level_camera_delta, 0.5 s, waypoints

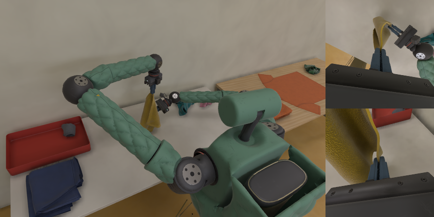R 7 1036 1162, -79 43 -44, -48 0 88, 3. L 5 793 1096, 0 100 0, 65 0 76, 2. Base. Camera 1990, 6 65 76, 100 -9 0

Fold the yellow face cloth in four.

R532482497510500481498 L483505475500540500499 B500500500
